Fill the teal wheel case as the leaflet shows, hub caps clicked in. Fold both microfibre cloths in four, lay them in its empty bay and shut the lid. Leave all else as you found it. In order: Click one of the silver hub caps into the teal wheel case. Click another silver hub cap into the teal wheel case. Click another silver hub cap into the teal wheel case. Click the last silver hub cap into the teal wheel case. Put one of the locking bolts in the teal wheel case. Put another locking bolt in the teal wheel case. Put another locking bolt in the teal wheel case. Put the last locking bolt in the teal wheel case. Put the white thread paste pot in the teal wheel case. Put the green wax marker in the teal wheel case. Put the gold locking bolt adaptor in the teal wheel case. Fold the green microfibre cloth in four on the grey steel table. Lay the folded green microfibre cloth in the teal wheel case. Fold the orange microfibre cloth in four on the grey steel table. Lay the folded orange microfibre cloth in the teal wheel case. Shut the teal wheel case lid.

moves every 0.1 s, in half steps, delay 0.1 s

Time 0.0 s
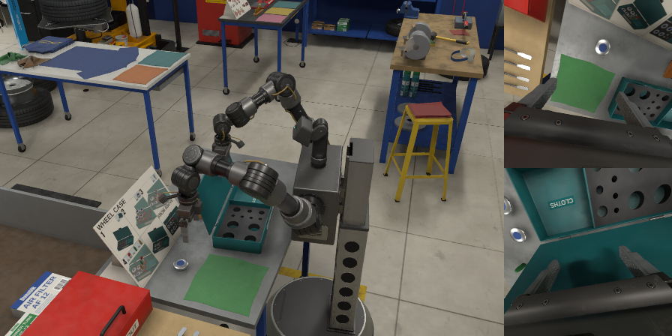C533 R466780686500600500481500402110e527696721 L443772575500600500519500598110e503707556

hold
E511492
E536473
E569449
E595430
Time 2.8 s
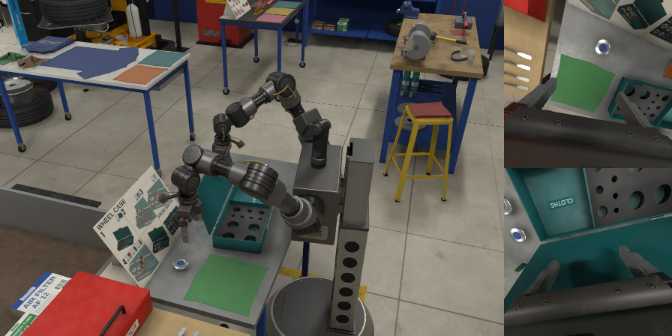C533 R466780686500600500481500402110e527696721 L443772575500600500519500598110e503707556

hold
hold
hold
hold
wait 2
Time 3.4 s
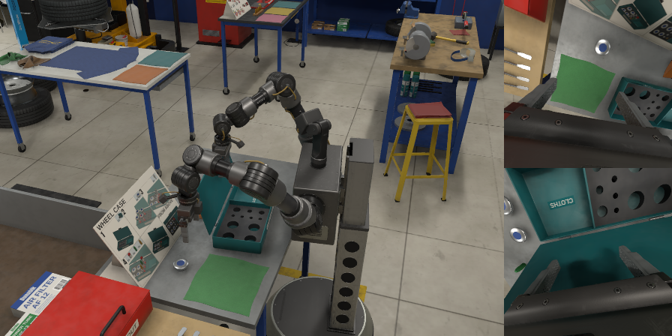C533 R466780686500600500481500402110e527696721 L443772575500600500519500598110e503707556

R500498500 L500498500
R500492500e500492500 L500492500e500492500
R500484500e500484500 L500484500e500484500
R502478501e500476500 L502478501e500478500
R502472501e500472500 L502472501e500472500
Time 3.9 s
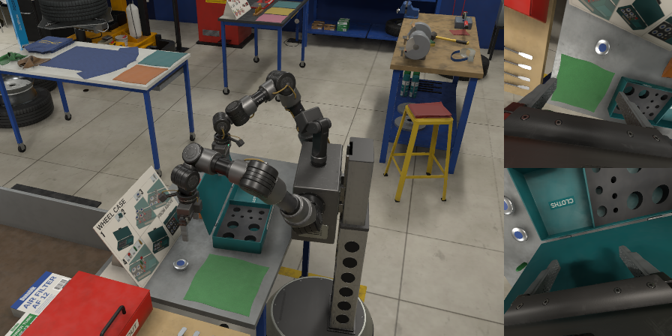C533 R466778686500600500481500402110e528695721 L443770575500600500519500598110e503705556

R500464500e499464502 L500464500e500464500
R500458500e500458500 L500456500e500458500
R500452500e501456498 L500452500e500454503
R500446500e504454498 L502448501e502452507
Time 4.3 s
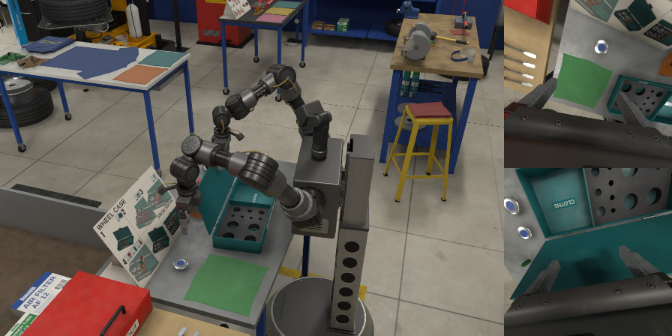C533 R466770686500600500481500402110e528688721 L443762575500600500519500598110e503698556

R500450500e503456500 L502450501e501454506
R502454501e503456500 L500452500e500456503
R502458501e500458500 L500456500e500458500
R500458500e500458500 L500458500e500458500
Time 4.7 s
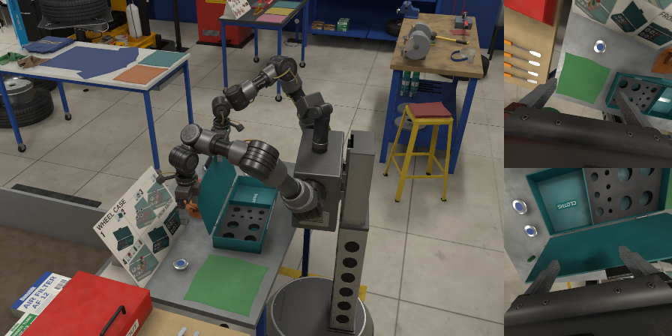C533 R466760686500600500481500402110e528679721 L443752575500600500519500598110e503689557

R500460500e497458500 L500460500e500460497
R500458500e499458502 L500458500e498458499
R500456500e500458500 L500456500e500458500
R500456500e500458500 L500458500e500456500
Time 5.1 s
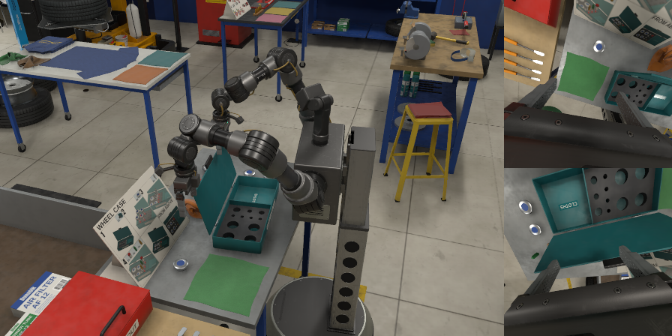C533 R466751686500600500481500402110e528670721 L443743575500600500519500598110e503680557

R500456500e500456500 L500456500e500456500
R500458500e500456500 L500456500e501456498
R500456500e500456500 L502456501e500456500
R502458501e500456500 L502458501e500458500
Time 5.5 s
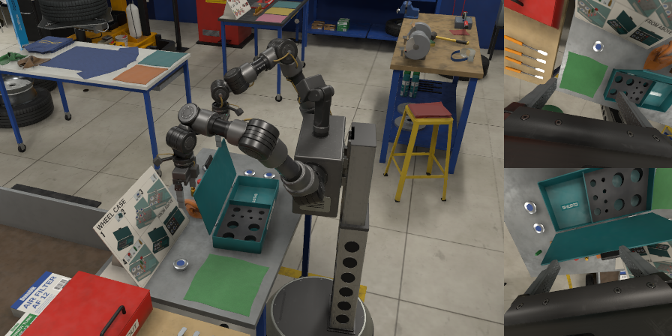C533 R466742686500600500481500402110e528661721 L443734575500600500519500598110e503671557

R502458501e500456500 L500458500e500458500
R502458501e500456500 L500458500e498458499
R500454500e500456500 L500456500e500456500
R500456500e500456500 L500456500e500456500
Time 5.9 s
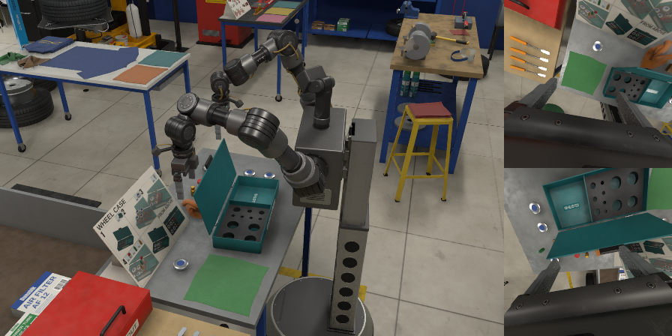C533 R466733687500600500481500402110e528652721 L443725575500600500519500598110e503662557

R500458500e500456500 L500456500e500456500
R500456500e500456500 L502454501e500456500
R500456500e500456500 L502456501e500456500
R500454500e500456500 L500454500e502456501
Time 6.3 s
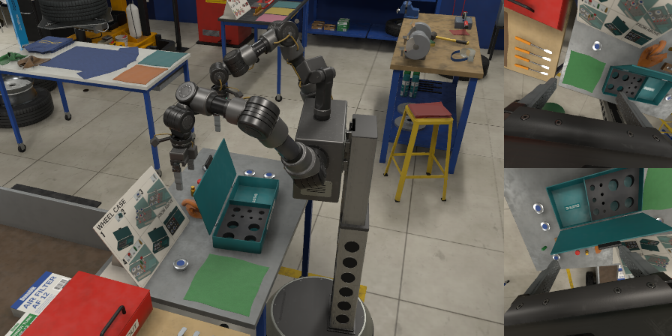C533 R466724686500600500481500402110e528643721 L443716575500600500519500598110e503653557

R502458501e500458500 L500458500e500458500
R500458500e499458502 L500458500e500458500
R500458500e500458500 L500458500e500458500
R500456500e500456500 L500456500e500456500
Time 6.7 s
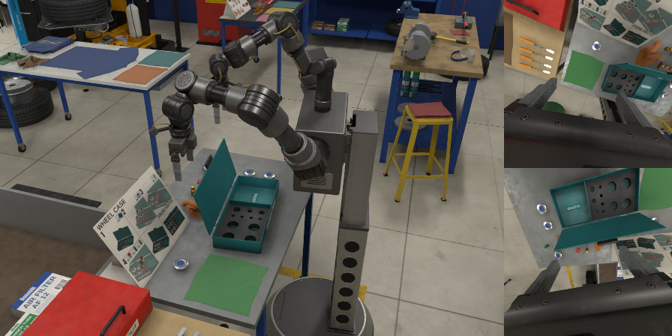C533 R466715686500600500481500402110e528634721 L443707575500600500519500598110e503644557

R502456501e500456500 L500456500e500456500
R502458501e500456500 L502458501e500458500
R500458500e500458500 L502458501e498458499
R500456500e500458500 L500456500e500458500
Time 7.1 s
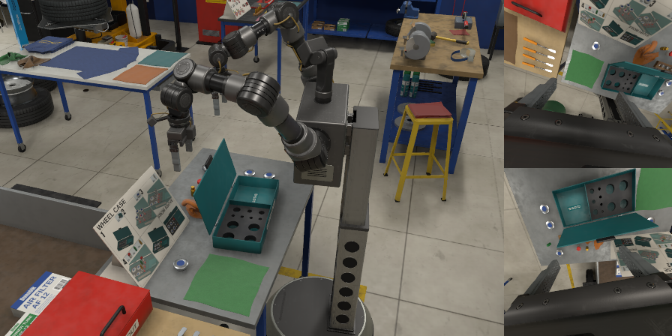C533 R466706686500600500481500402110e528625721 L443698575500600500519500598110e503635557

R500456500e500458500 L500456500e500458500
R500458500e500458500 L500458500e500458500
R500458500e500458500 L500458500e500458500
R500460500e500458500 L500460500e500458500
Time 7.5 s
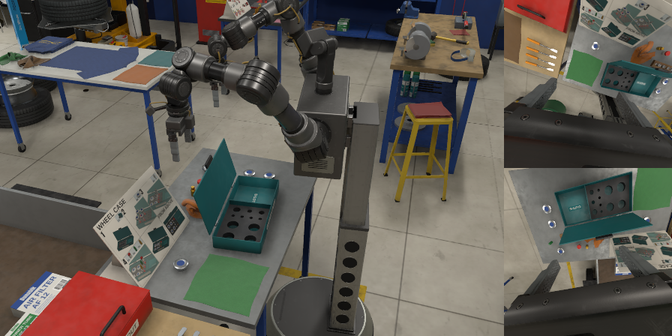C533 R466697686500600500481500402110e528616721 L443689575500600500519500598110e503626557

R502460501e500458500 L502458501e498458499
R502462501e499458502 L502460501e500460497
R500466500e496460502 L500466500e499462494
R500472500e494464501 L500474500e498466493
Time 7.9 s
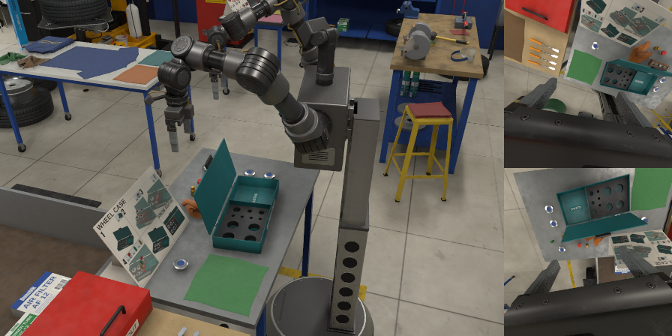C533 R466689686500600500481500402110e528607721 L443681575500600500519500598110e503617557

R500480500e497474500 L500480500e499476494
R500488500e500486500 L500488500e498488499
hold
hold
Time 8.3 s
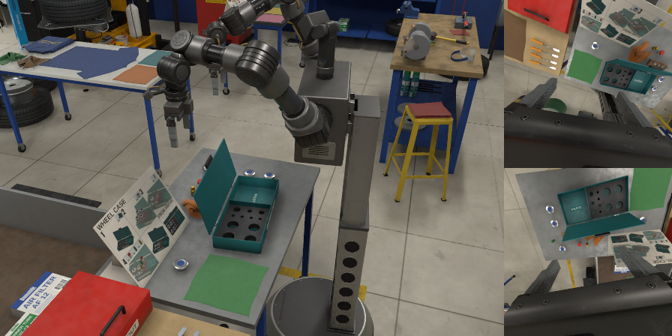C533 R466686686500600500481500402110e527602721 L443677575500600500519500598110e503612556

hold
E508501
E531505
R500498500 E563511
L500498500 E597517
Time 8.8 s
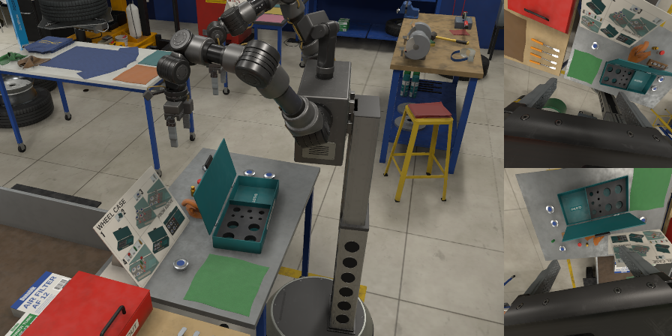C533 R466685686500600500481500402110e527602721 L443677575500600500519500598110e503612556

E620521
E630523
E623522
E600518
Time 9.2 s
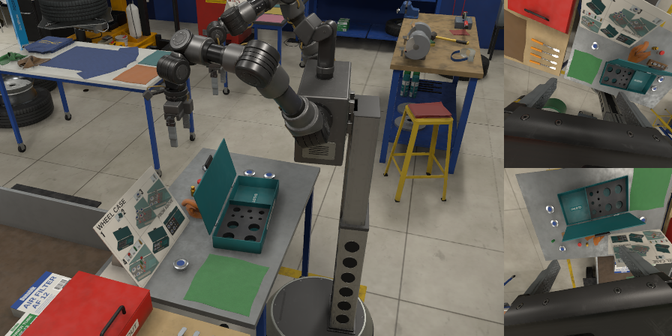C533 R466685686500600500481500402110e527602721 L443677575500600500519500598110e503612556

E565511
hold
hold
hold
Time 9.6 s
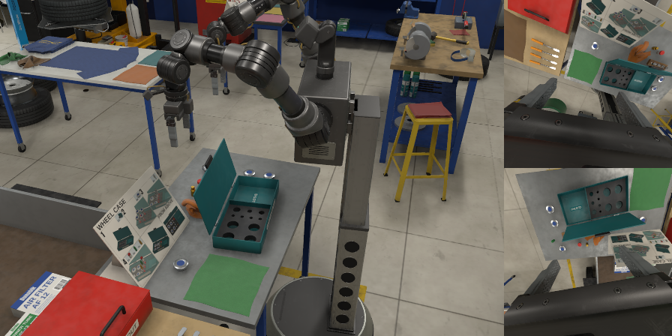C533 R466685686500600500481500402110e527602721 L443677575500600500519500598110e503612556

hold
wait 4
L502498496
L503494490502502502500
L504492482503502506500
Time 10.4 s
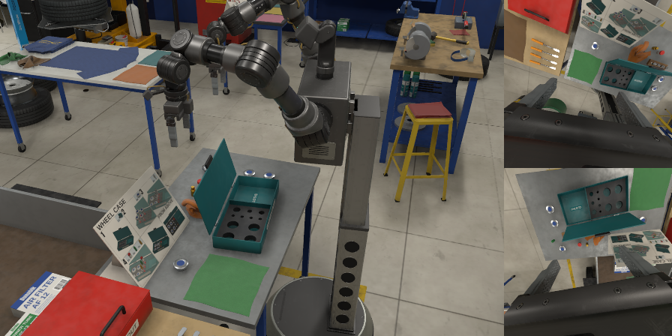C533 R466685686500600500481500402110e527602721 L443677574500600500519500598110e503612556

L506490475503502508500
L509488467505504508500
L511486461507504507500e534500471
L510486457507506509500e539502466
